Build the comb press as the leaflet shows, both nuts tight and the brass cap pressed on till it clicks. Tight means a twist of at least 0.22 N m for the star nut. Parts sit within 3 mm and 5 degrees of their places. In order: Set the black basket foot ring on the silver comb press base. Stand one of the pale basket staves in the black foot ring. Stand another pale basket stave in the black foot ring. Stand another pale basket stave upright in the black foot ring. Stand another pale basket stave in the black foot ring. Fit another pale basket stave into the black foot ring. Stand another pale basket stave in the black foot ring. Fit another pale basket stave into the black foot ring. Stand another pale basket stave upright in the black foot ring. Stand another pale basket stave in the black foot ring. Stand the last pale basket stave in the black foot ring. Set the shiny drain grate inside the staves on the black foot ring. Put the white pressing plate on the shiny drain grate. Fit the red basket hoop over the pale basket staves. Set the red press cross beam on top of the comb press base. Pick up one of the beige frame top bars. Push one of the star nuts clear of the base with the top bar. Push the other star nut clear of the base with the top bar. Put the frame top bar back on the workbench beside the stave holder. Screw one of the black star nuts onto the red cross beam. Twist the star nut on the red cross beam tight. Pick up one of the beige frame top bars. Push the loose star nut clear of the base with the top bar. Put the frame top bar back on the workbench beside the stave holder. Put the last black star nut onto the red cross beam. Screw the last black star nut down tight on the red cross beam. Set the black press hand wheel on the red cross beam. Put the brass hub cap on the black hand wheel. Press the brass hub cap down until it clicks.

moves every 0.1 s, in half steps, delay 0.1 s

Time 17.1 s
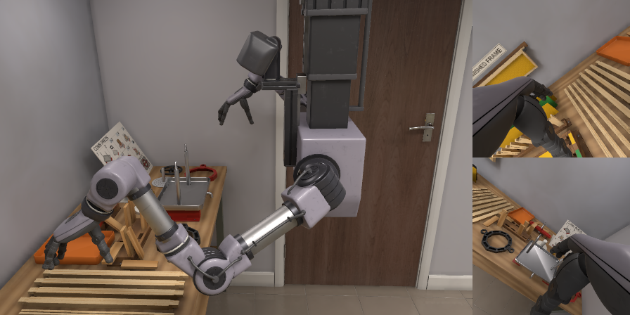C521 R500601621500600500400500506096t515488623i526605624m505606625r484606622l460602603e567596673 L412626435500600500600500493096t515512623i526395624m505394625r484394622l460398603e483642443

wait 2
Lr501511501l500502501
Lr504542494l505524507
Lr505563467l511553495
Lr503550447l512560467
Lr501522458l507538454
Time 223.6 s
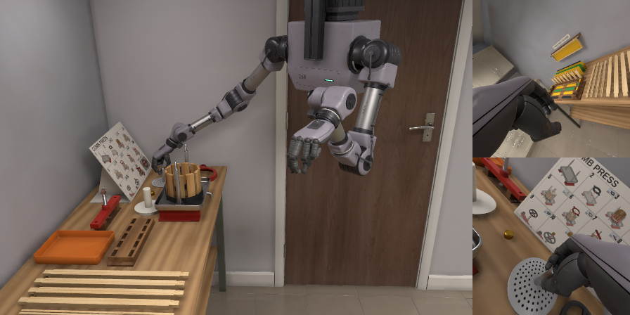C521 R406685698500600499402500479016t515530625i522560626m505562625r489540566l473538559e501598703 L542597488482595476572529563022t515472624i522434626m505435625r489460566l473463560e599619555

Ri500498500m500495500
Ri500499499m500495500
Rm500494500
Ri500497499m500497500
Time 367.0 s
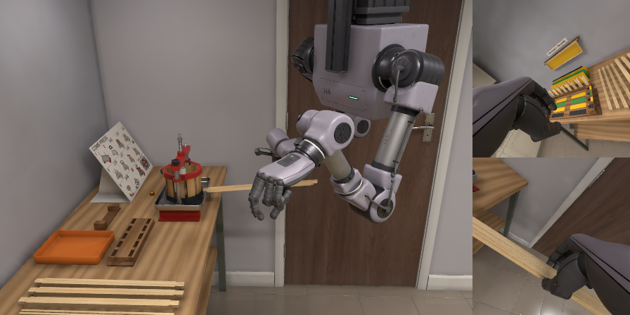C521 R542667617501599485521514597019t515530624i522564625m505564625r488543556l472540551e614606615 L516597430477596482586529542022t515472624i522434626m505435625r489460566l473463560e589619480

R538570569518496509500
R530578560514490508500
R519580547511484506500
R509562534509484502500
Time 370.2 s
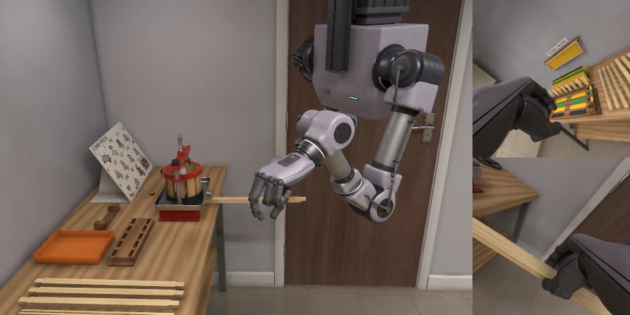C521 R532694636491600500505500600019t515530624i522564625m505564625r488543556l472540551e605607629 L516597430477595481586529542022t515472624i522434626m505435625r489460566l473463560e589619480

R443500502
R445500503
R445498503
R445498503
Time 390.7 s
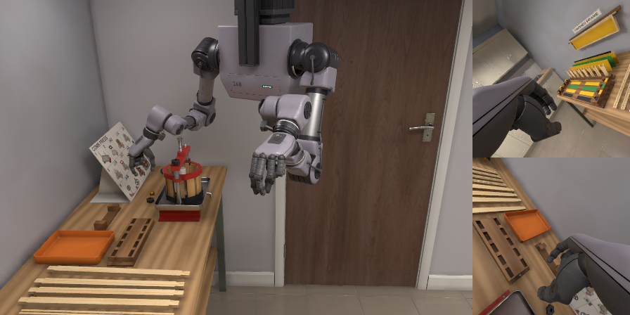C521 R409643603509599513406513469031t515515625i523578626m505543574r489540566l473538559e463607678 L516597459489596472554529579022t515472624i522434626m505435625r489460566l473463560e554619539

R512520511517450488500
R513524510517450488500
R508526509517450488500
R506526509516452489500
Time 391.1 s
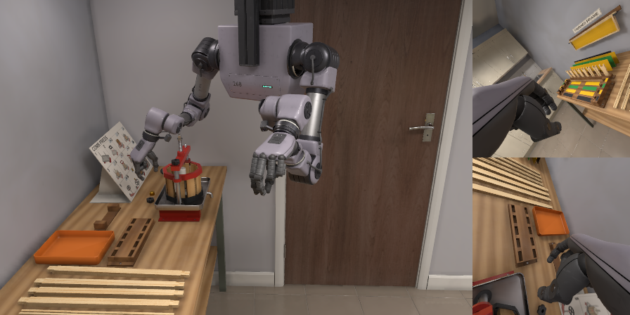C521 R412647606509595529425526439031t515515625i523578626m505543574r489540566l473538559e456601683 L516597459489596472554529579022t515472624i522434626m505435625r489460566l473463560e554619539

R502526511514452488500
R499528512514450488500
R496528512514450488500
R493530512511450488500
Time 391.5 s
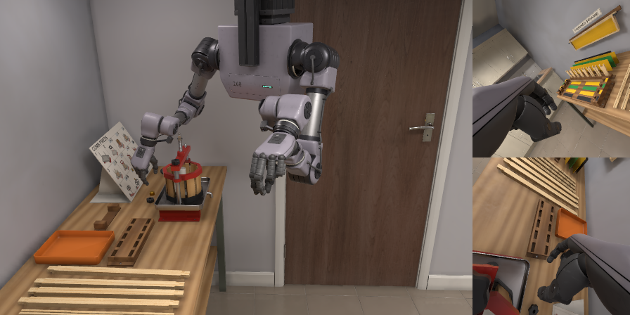C521 R412653609504590543454540421031t515515625i523578626m505543574r489540566l473538559e450598684 L516597459489596472554529579022t515472624i522434626m505435625r489460566l473463560e554619539

R489530514511450488500
R486530515511450488500
R485530516510448487500
R483530520508446486500
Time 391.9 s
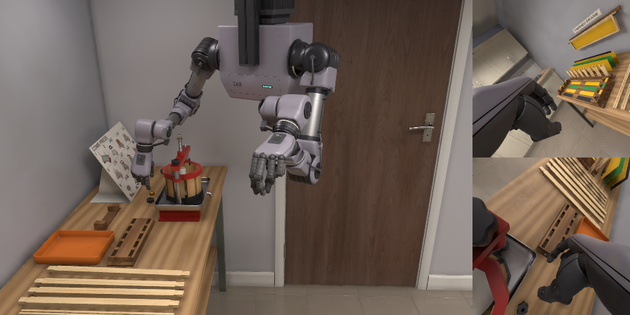C521 R410658612496587550484548414031t515515625i523578626m505543574r489540566l473538559e445597683 L516597459489596472554529579022t515472624i522434626m505435625r489460566l473463560e554619539

R480530520506448485500
R481530518506448485500
R482526521504450485500
R484524525502450484500
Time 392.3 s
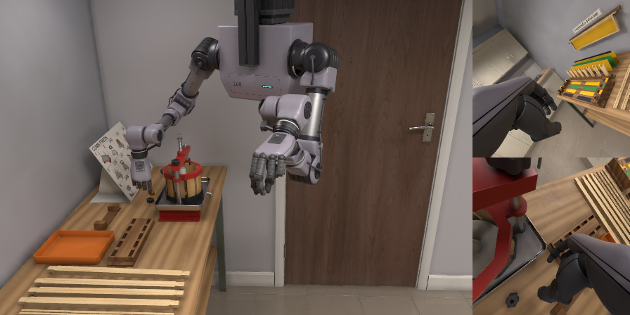C521 R405665616484585551527553420031t515515625i523578626m505543574r489540566l473538559e440596681 L516597459489595472554529579022t515472624i522434626m505435625r489460566l473463560e554619539

R483524530502448484500
R484524531500448483500
R486522532499450482500
R486520532497450480500
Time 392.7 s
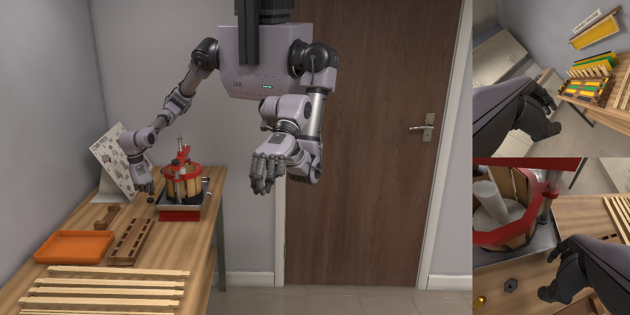C521 R402670621477586545556550434031t515515625i523578626m505543574r489540566l473538559e436594680 L516597459489595472554529579022t515472624i522434626m505435625r489460566l473463560e554619539

R487520533496450479500
R489520534496450479500
R491518536494450478500
R493518535491452478500
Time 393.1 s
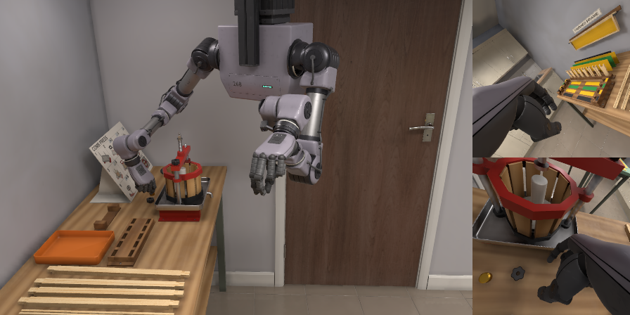C521 R399675627475591534583538458031t515515625i523578626m505543574r489540566l473538559e432593679 L516597459489595472554529579022t515472624i522434626m505435625r489460566l473463560e554619539

R493518535488452479500
R495520536488452479500
R501522536488452476500
R503524535488454476500
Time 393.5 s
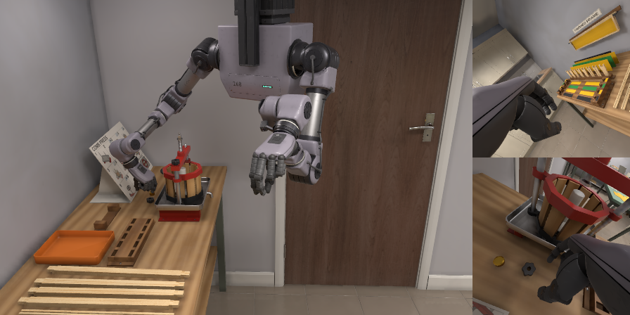C521 R398679635481597517598520493031t515515625i523578626m505543574r489540566l473538559e431592678 L516597459489595472554529579022t515472624i522434626m505435625r489460566l473463560e554619539

R506526535485454476500
R506524532486458479500
R508520526490468483500
R506514515494480488500
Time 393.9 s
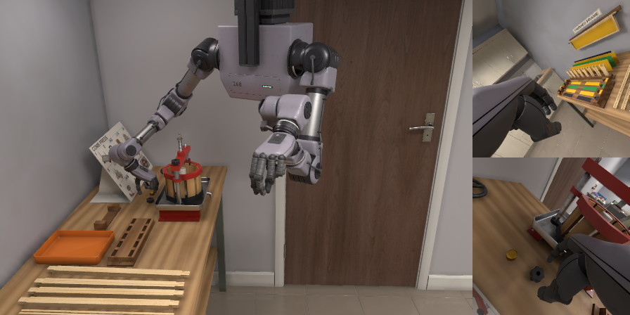C521 R400684641493600504598506520031t515515625i523578626m505543574r489540566l473538559e432596675 L516597459489595472554529579022t515472624i522434626m505435625r489460566l473463560e554619539

R504508508496488495500
R500502503498496499500
R500500500
hold
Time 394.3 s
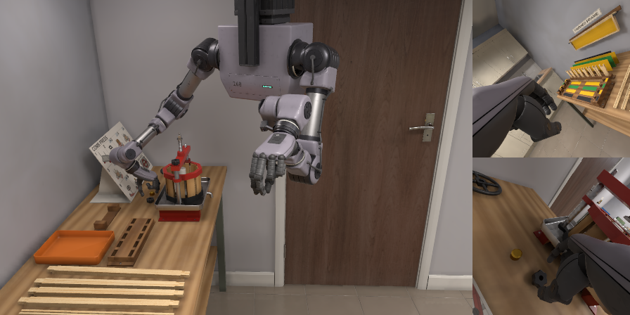C521 R401687644500600499594500533031t515515625i523578626m505543574r489540566l473538559e433597674 L516597459489595472554529579022t515472624i522434626m505435625r489460566l473463560e554619539

hold
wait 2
R500500497
hold
hold
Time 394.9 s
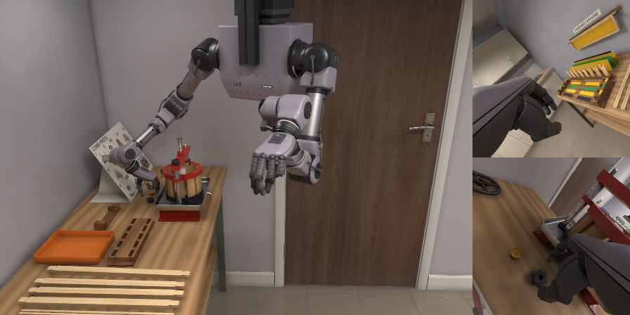C521 R401687644500600499594500533031t515515625i523578626m505543574r489540566l473538559e433598674 L516597459489595472554529579022t515472624i522434626m505435625r489460566l473463560e554619539

hold
R500506500500504500500t500504500i500498500
R500516500500510500500t500506500i500495500
R498526499500518500500
R496530499500522500500t500502500i500499500
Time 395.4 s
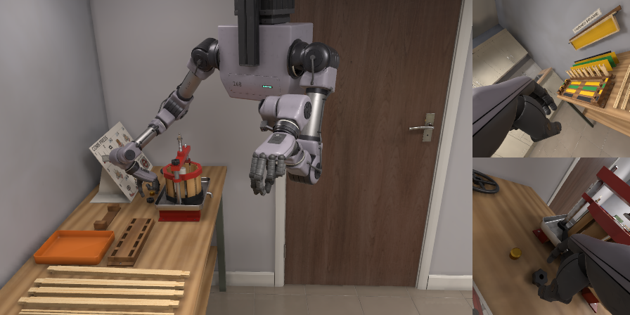C521 R401688644500600499595500530027t515518625i523576626m505543574r489540566l473538559e434598673 L516597459489595472554529579022t515472624i522434626m505435625r489460566l473463560e554619539

R497528500500518500500t500507499i500495499m500500499r500500499l500500499
R500522500500514500500t500501500i500498500m500501500r500499500l500499500
Rt500503499i500497499m500501500r500499500l500499500
Rt499497500i500501500m500500501r500500501l500500501
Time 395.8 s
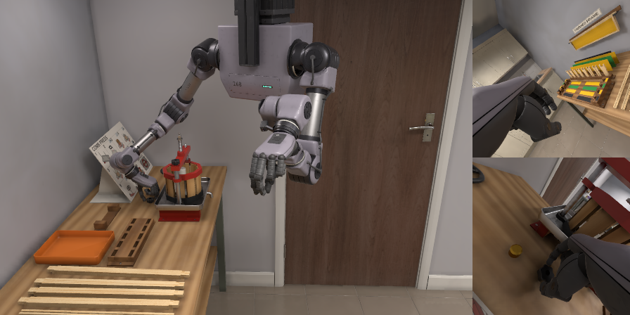C521 R400694644500600499598500518020t515523624i523572625m505543574r489540566l473538559e434601669 L516597459489595472554529579022t515472624i522434626m505435625r489460566l473463560e554619539

hold
R500500500t500498500
Rt500502500i500500501
Rt500505500i499496500
Rt500505500
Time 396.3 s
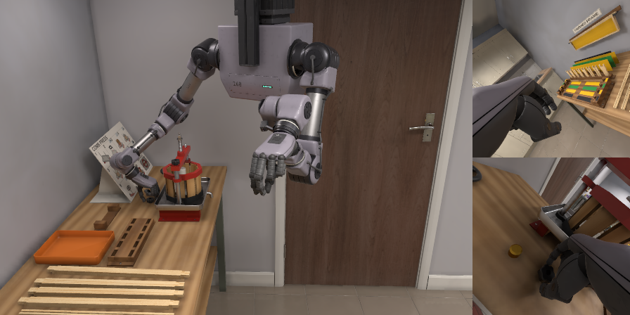C521 R400694644500600500599500516022t515521624i523572625m505544575r489540567l473537560e434601669 L516597459489595472554529579022t515472624i522434626m505435625r489460566l473463560e554619539

Rt500504500i499495500
Rt501506499i500494499m500500499r500500499l500500499
Rt502517495i499483495m500500497r500500497l500500498
Rt503528490i498473489l500500497
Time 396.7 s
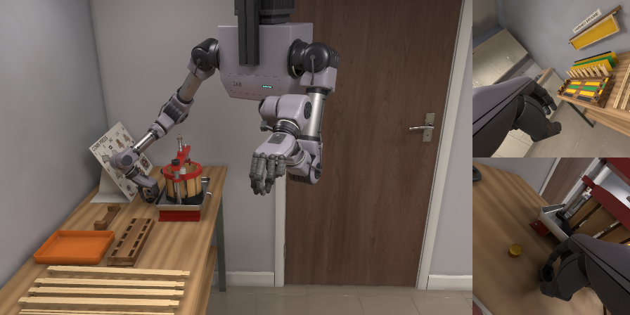C521 R400694644500600500599500516018t515524625i522570626m505544574r489540566l473537560e434601669 L516597459489595472554529579022t515472624i522434626m505435625r489460566l473463560e554619539

Ri498474490m500500497r500500497
Rt505527491i498474490m500500497r500500497l500500497
Rt506518495i499481494m500500497r500500497
Rt502503500i500498500m500500497r500500497l500500498
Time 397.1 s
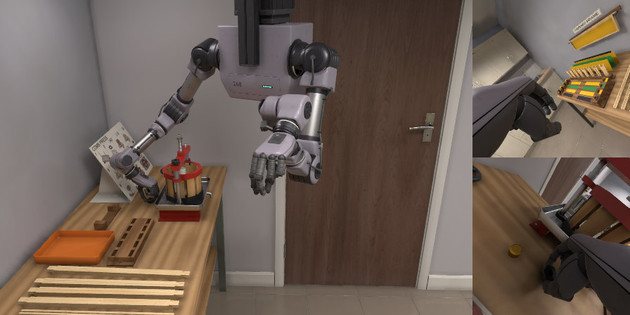C521 R400694644500600500599500516014t512527623i522568625m505544571r489540563l473537557e434601669 L516597459489595472554529579022t515472624i522434626m505435625r489460566l473463560e554619539

Rt499486505i501513506m500500505r500500505l500500504
Ri501512505
hold
Rt500498501i500501501
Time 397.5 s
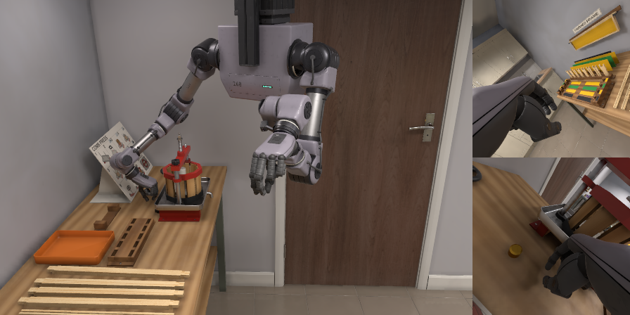C521 R400694644500600500599500516006t515532624i522562625m505543573r489540565l473537558e434601669 L516597459489595472554529579022t515472624i522434626m505435625r489460566l473463560e554619539

R497498498502506501500t500496500i500503500
R495496496503516502500t500493500i500506500
R492492494506528502500t500490500i501510500
R489488492510540503500
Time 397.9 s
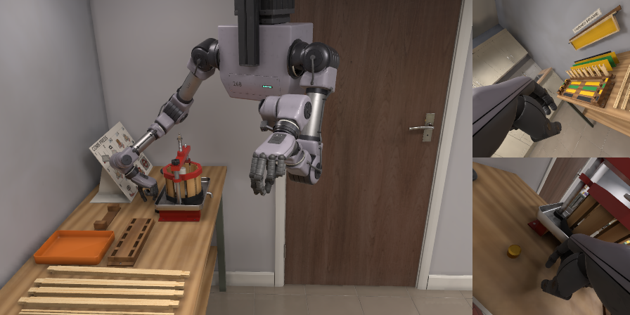C521 R400694643499600501599501511014t515526624i522567626m505544574r489540566l473538559e433601669 L516597459489595472554529579022t515472624i522434626m505435625r489460566l473463560e554619539

R488486486510548503500
R492490484510550500500
R495492484510552497500
R499494482511554496500
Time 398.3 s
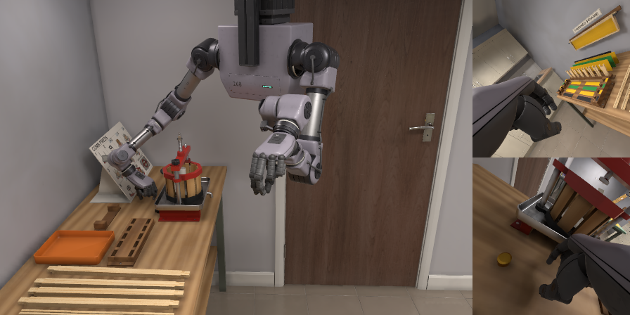C521 R398691641499600508598502479025t515519624i523574626m505544574r489540566l473538559e430598671 L516597459489596472554529579022t515472624i522434626m505435625r489460566l473463560e554619539

R499494482512554494500
R502496481512552491500
R503496480510552490500
R502498481508552489500
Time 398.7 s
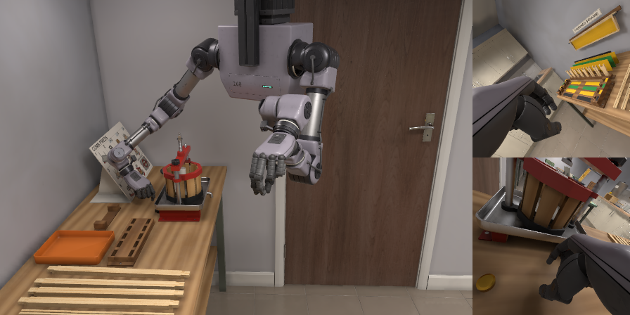C521 R398690637509598516583502444025t515519624i523574626m505544574r489540566l473538559e428596671 L516597459489595472554529579022t515472624i522434626m505435625r489460566l473463560e554619539

R502498484510552487500
R503498482511552486500
R506496482509550484500
R507496480509550482500
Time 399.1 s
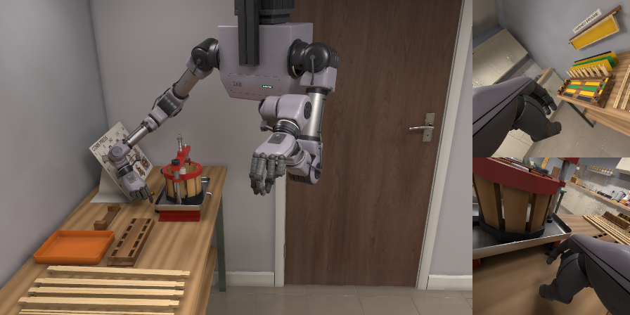C521 R399690634524596517556501417025t515519624i523574626m505544574r489540566l473538559e428595672 L516597459489595472554529579022t515472624i522434626m505435625r489460566l473463560e554619539

R511494478508550479500
R514494475508548479500
R515494476508546476500
R516496475508544473500
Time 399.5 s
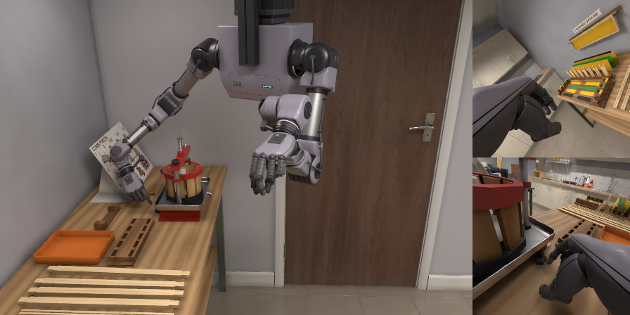C521 R402688629541591512527501404025t515519624i523574626m505544574r489540566l473538559e428594673 L516597459489595472554529579022t515472624i522434626m505435625r489460566l473463560e554619539

R518500476510542470500
R520506477510540470500
R516508482509532474500
R511506488506522482500
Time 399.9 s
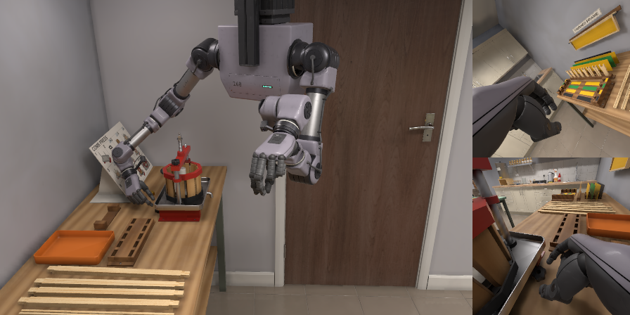C521 R406688623562578500493506400025t515519624i523574626m505544574r489540566l473538559e429595673 L516597459489595472554529579022t515472624i522434626m505435625r489460566l473463560e554619539

R505504494504510491500
R501502498502504497500
hold
hold
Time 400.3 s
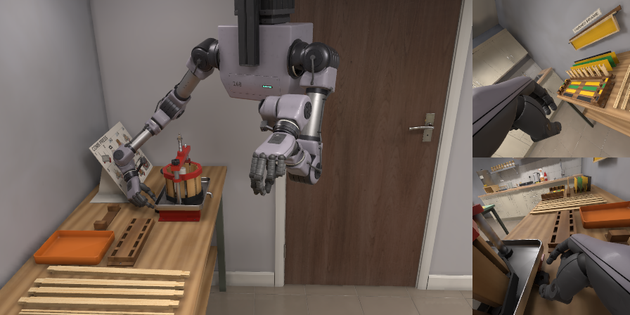C521 R408688621569572496483511402025t515519624i523574626m505544574r489540566l473538559e430597671 L516597459489595472554529579022t515472624i522434626m505435625r489460566l473463560e554619539

R504506501500496500500
R510514500500494500500
R517520498500492500500
R522524497500492500500
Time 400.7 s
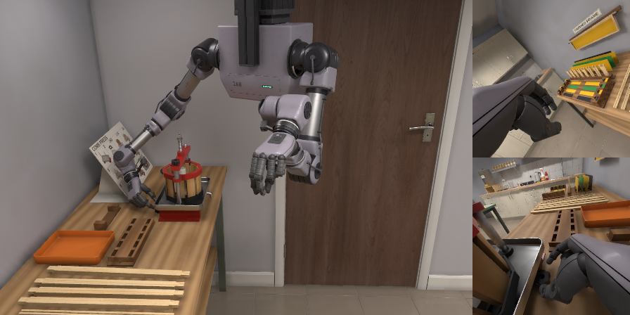C521 R409690622569572497485511402025t515519624i523574626m505544574r489540566l473538559e431598670 L516597459489595472554529579022t515472624i522434626m505435625r489460566l473463560e554619539

R521524498500492500500
R518520499
R511514498
R507508500
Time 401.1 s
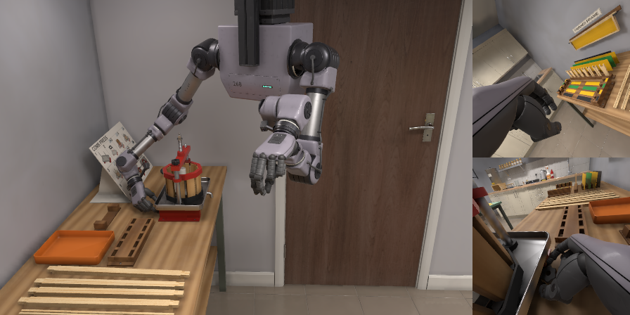C521 R413694621569572501490511401025t515519624i523574626m505544574r489540566l473538559e433602667 L516597459489595472554529579022t515472624i522434626m505435625r489460566l473463560e554619539

R506504499
hold
hold
Rt500505500i499496500
Rt500506500i499494500
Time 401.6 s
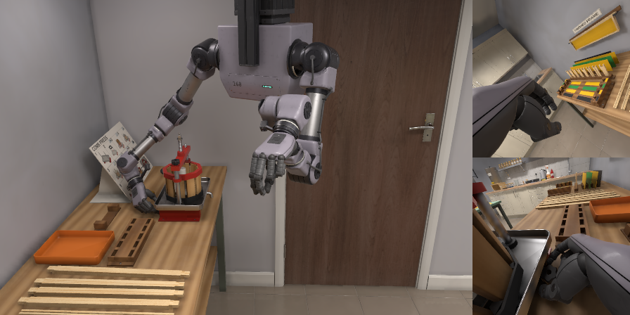C521 R414695621569572501489511401025t515519624i523574626m505544574r489540566l473538559e434603666 L516597459489595472554529579022t515472624i522434626m505435625r489460566l473463560e554619539

Rt500506500
Ri500495499
Rt501510498i499489497m500500498r500500498l500500498
Rt501512497i499486496m500500497r500500497
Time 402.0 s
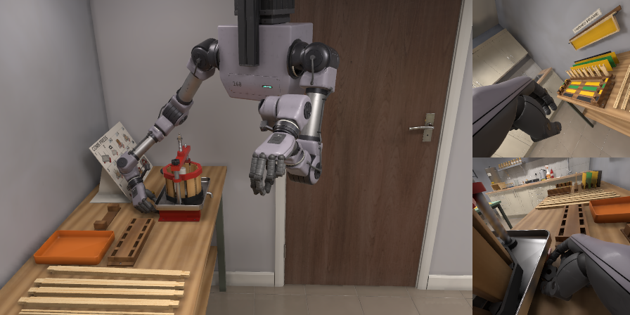C521 R414695621569572501489511401017t515525624i522570626m505544574r489540566l473538559e434603666 L516597459489595472554529579022t515472624i522434626m505435625r489460566l473463560e554619539

R503500502499498502500t501512497i499488497m500500497r500500497l500500497
R499500502499498504500m500500497r500500497
R492500501501500508500t502510498m500500497r500500497l500500498
R483498500500500513500t502508498i499490498m500500497r500500497l500500498
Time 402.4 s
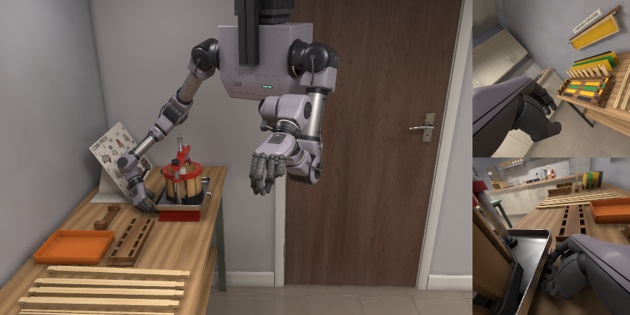C521 R413696621567574501490510401014t514527624i522569625m505544570r489540562l473538556e434602667 L516597459489595472554529579022t515472624i522434626m505435625r489460566l473463560e554619539

R478498499499500514500t501504499i499494499m500500497r500500497l500500498
R478498499500500517500t501503499i500496499m500500497r500501498l500501498
R477498498500500520500
R474498498500500520500m500501500r500501500l500501500
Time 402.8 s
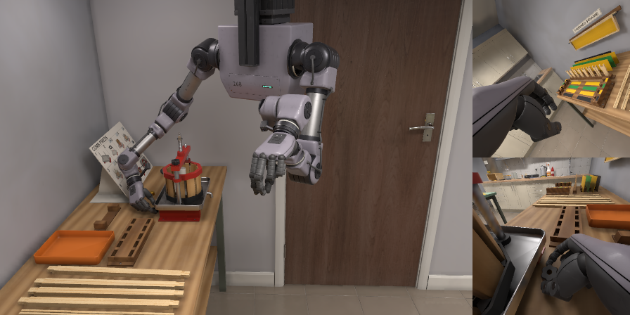C521 R409695621559581501489509401016t515525624i522568625m505544566r488541559l473538554e433600670 L516597459489596472554529579022t515472624i522434626m505435625r489460566l473463560e554619539

R477498498500500517500m500500501
R478498499500500517500t501505499i500495499
R486498499500500513500t501506499
R493498500m500500499l500500499
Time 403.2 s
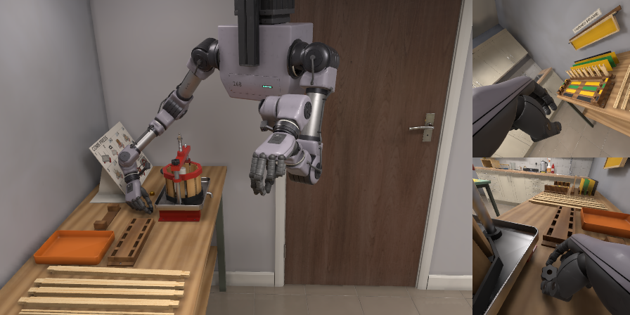C521 R404695620549587501488508401016t515525624i522568625m505544567r488541559l473539554e433598673 L516597459489595472554529579022t515472624i522434626m505435625r489460566l473463560e554619539

R498500499499500502500
Rr500501499
hold
Rt500503500i500497500
R500500500t500499500i500499500r500499501
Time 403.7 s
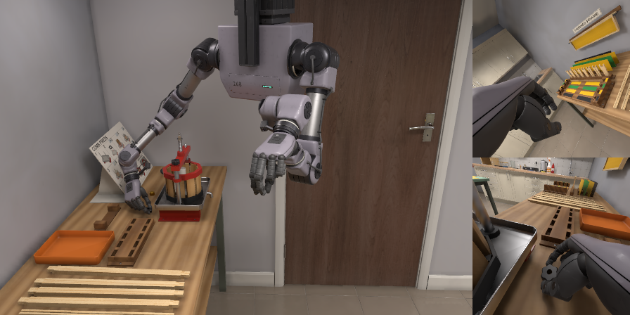C521 R403695620546589501487507401016t515526624i522569625m505544566r488542558l473539553e433597674 L516597459489595472554529579022t515472624i522434626m505435625r489460566l473463560e554619539

Ri500501500
Rt500499500
Rt500499500i500501500
Ri500501500
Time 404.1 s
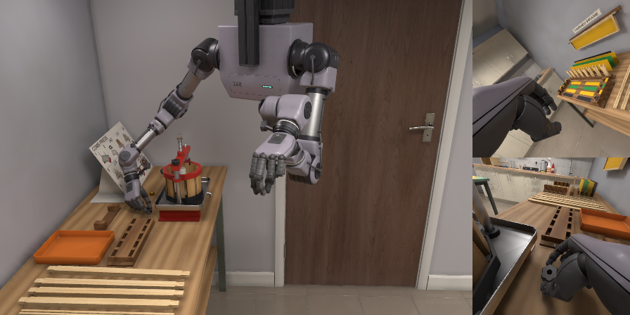C521 R403695620546589501487507401018t515524624i523570626m505544566r488541559l473539553e433597674 L516597459489595472554529579022t515472624i522434626m505435625r489460566l473463560e554619539

Rt500495500i500505500m500500501l500500501
Rt500493500i500506500m500500504r500499503l500499503
Rm500500506r500499505l500499505
Rm500500505r500499505
